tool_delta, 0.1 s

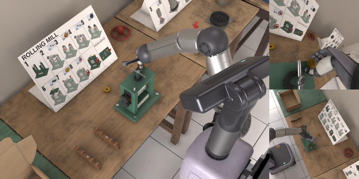R 27 1048 899, 0 100 0, -9 0 100, 34, tips 13 16 104, 17 63 106, 4 62 105, -10 63 102. Base. Camera 1241, 0 81 59, 100 0 0

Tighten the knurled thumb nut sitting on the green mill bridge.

R500498501501500436499t500500500i500500500m500501500r500500500 B500500500
